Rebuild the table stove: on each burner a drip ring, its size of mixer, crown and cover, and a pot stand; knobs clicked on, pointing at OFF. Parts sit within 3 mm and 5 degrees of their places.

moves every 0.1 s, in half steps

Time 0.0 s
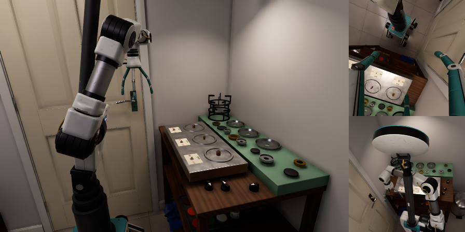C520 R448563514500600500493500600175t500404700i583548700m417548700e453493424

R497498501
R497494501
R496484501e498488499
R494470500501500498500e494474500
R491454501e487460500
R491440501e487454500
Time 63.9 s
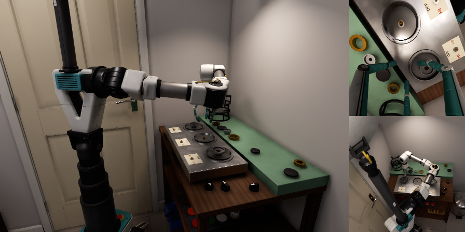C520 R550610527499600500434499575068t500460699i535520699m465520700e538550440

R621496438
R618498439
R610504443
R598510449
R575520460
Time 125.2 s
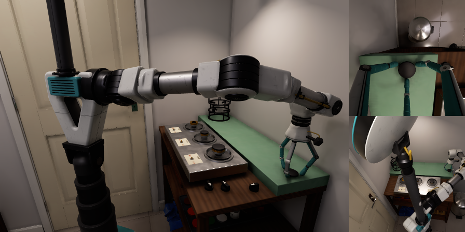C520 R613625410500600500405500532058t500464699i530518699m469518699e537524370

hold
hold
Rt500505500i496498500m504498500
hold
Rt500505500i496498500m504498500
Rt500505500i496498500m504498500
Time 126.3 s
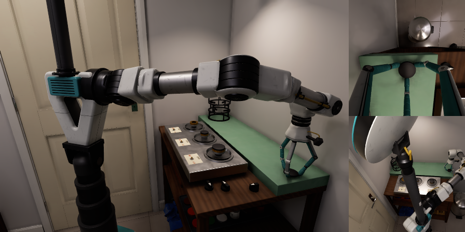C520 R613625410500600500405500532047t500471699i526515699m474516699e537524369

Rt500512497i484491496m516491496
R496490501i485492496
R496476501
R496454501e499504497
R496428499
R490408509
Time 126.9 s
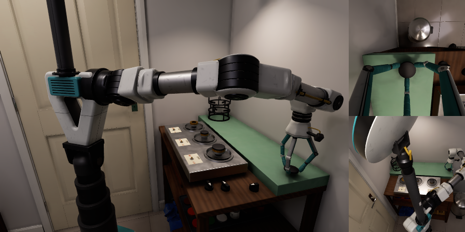C520 R613621410500600500405500532046t500472699i526515699m474515699e536523368

R480394529
R460406556
R442434584
R429466603
R423486613e514514520
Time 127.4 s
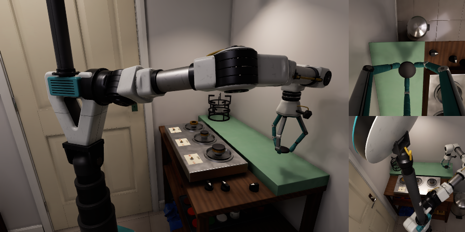C520 R606604422500600500405500532046t500472699i526515699m474516699e534519367

R422494617
R420496616
R420494616
R420496616
R420496616
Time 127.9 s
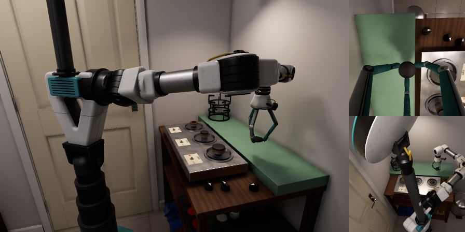C520 R590604446500600500405500533046t500472699i526515699m474516699e538523373

R421496614
R421496614
R421494614
R420496616
R422494617502500501500t500510498m516492496
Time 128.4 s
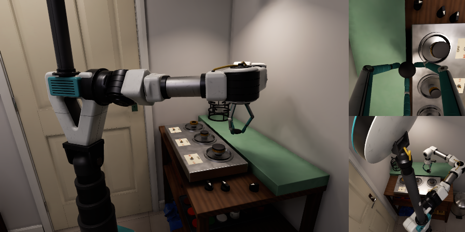C520 R574604470500600500405500533046t500472699i526515699m474516699e545532386

R420496616
R421496614e523558601
R421496614e517556605
R421494614e512550614
R420494616e506546618
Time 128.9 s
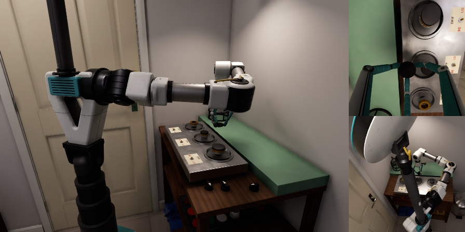C520 R558604495500600500405500533046t500472699i526515699m474516699e550544407

R420494616
R420494616
R421496614i484493496
R421496614
R421496614
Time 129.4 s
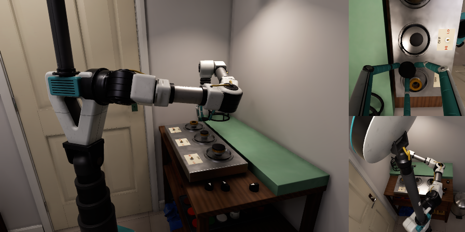C520 R542604519499600500405499533046t500472699i526515699m474516699e548552433

R426504604
R438518589
R455530563
R473534537
R487528514
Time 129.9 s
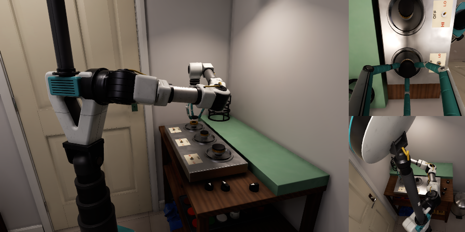C520 R531607536500600500405500533046t500472699i526515699m474516699e543556450

hold
hold
hold
R496498499
hold
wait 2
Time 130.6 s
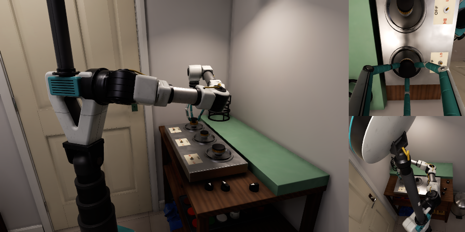C520 R531610537500600501405499532046t500472699i526515699m474516699e542557450

hold
R497496497
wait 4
R499498497t500509498m516493495
R499502497
R499510497
R499516497
R497516497
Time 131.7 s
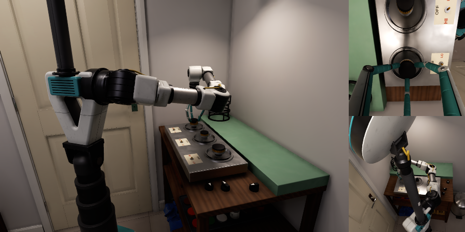C520 R531612537499600500405499532046t500472699i526515699m474516699e542558450

R496512499
R496506499
hold
hold
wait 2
Rt500505499i492496498m508496498
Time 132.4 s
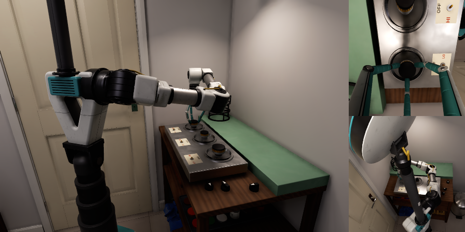C520 R531614536500600501405499533046t500472699i526515699m474516699e542559449

Rt500501500i500500501m500500501
R498492499t500499500i501500500m499500500
R499488497t500498500i501501500m499501500
R498474493t500498500i501501499m499501499
R501462484t500497500i502501500m498501500
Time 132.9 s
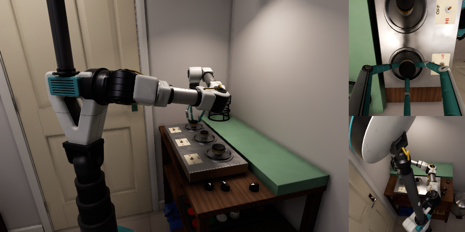C520 R531612536500600501405499532052t500469699i528517699m472518699e543558449

R505454460t500495500i503502500m497501500
R511456430i503501500
R520470399t500497500
R525484377m499500500
R526494367
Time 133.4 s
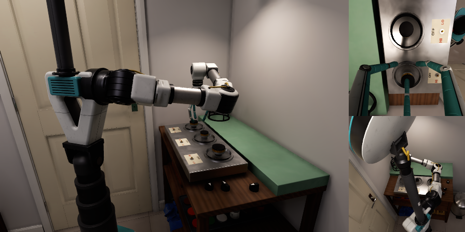C520 R535606519500600501405500533059t500464699i531518700m469518699e547555435

R526496363
R526496363
R526498363
R525498365
R525496365
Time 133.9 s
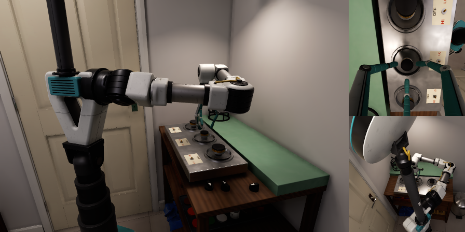C520 R541606491500600501405500533060t500464699i531518700m469518699e549545405

R525496365
R524496367
R522498381e453408383
R519496401e456430407
R511498436e469458443
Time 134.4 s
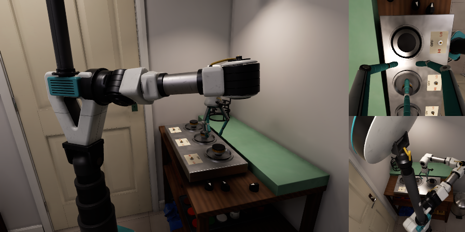C520 R546606466500600501405500532060t500464699i531518700m469518699e542526379

R505498468
R499498489
hold
hold
hold
B503503502
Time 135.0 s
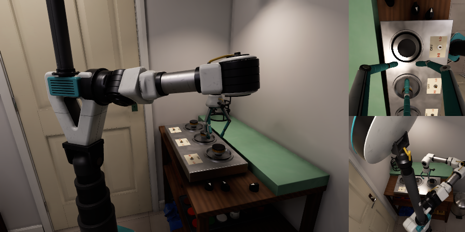C520 R547606464500600501405499532060t500464699i531518700m469518699e540523375

B509513509
B517527518
B524539526
B527544529
B526541527
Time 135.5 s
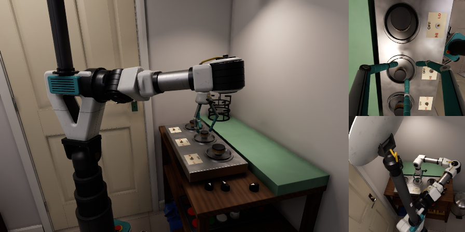C520 R534606487499600501403499526060t500464699i531518700m469518699e533524398

B520530521
B511515512
hold
hold
hold
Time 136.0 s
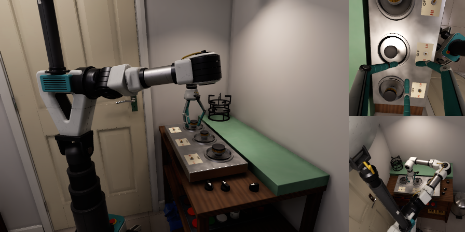C520 R525606500500600500402500522060t500464699i531518700m469518699e527523411

hold
hold
hold
hold
hold
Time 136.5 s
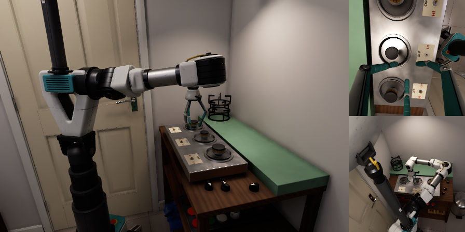C520 R525606500500600501402499522060t500464699i531518700m469518699e527524411

hold
hold
B502500501
B511500506
B526500514
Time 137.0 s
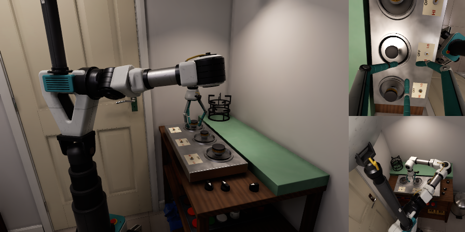C520 R525606501500600501402499522060t500464699i531518700m469518699e528524414

B541499522
B549499527
B549499527
B542500523
B528500516
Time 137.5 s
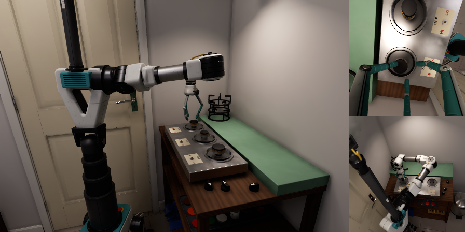C520 R525607534499600500401499514060t500464699i531518700m469518699e536524448

hold
hold
hold
hold
hold
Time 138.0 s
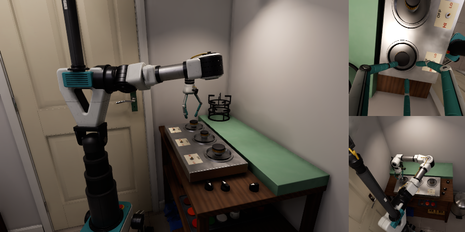C520 R524606541500600501401499512060t500464699i531518700m469518699e536523453

hold
hold
hold
hold
R507478504500512500500t500496500i504502500m496502500
R517456512500526500500t500490500i509505500m491505500
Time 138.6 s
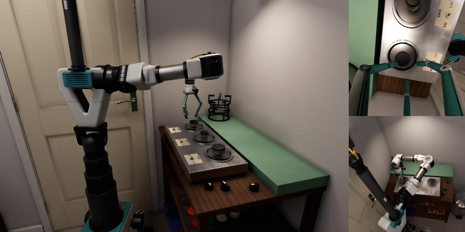C520 R525606541499600500401499513062t500463699i532519700m468519699e536524453

R533432526500536500500t500486500i512507500m488507500
R545416535500540500500t500484500i514508500m486508500
R555404544500540500500t500484500i514508500m486508500
R564396549500540500500t500484500i515509500m485508500
R570398554500540500500t500484500i515509500m485508500
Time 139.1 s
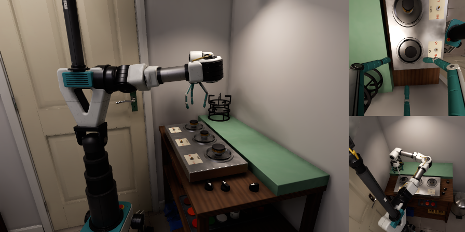C520 R535589548499600501408499539113t500437699i554531700m446531700e538528460

R579406559500540500500t500484500i515508500m485508500
R587428566498540499500t500484500i514508500m486509500
R596452573499540497500t500484500i514508500m486509500
R600478579499540497500t500484500i514508499m486508499e497536615
R603494582499540497500e490512609
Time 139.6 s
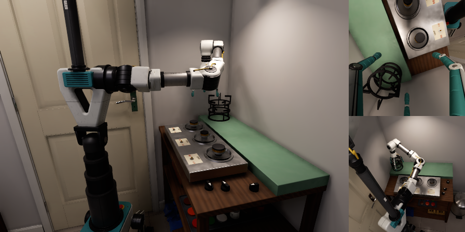C520 R553576563498600501423498564171t500408699i580546700m420546700e540540482

R607500583501540498500m496502500
R608502581501540496500
R602502577499540496500
R592504570499540496500
R574502555499534496500
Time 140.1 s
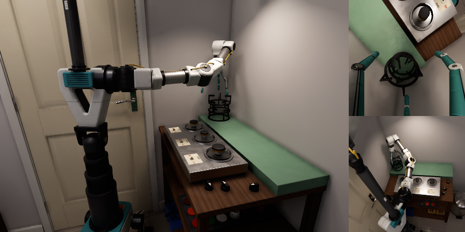C520 R575577580497600500444498583175t500404699i584548699m416548699e535537506

R558502541500526494500
R537500523
R520498511
R508498503501502496500
hold
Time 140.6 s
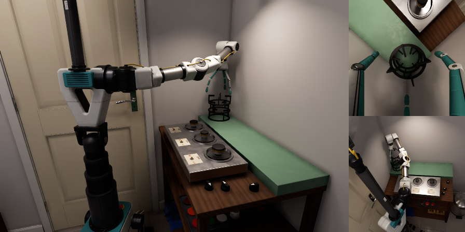C520 R583577586499600500454499589175t500404699i584548699m416548699e531531517

hold
hold
hold
R493512502
R490530505
R488556504500502500500
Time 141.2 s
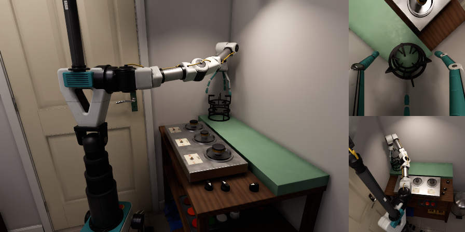C520 R583580587500600500454499589175t500404699i584548699m416548699e531532516

R490572503
R494580500
R494576498
R495560496
R495542496
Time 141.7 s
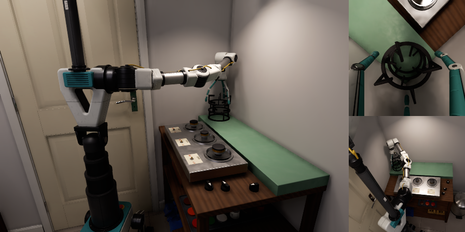C520 R583596587500600500455500589175t500404699i584548699m416548699e532541514

hold
R496508499
hold
hold
R495496496
hold
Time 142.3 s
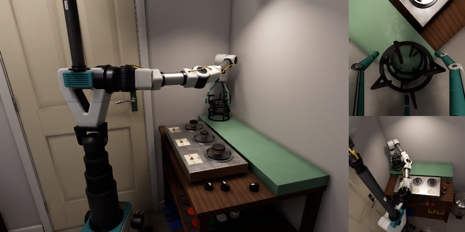C520 R583598587500600500455499589175t500404699i584548699m416548699e533542513

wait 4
R494496498
hold
hold
R495496496t500505500i494497500m505497500
hold
Rt500505500i495497500m504498500
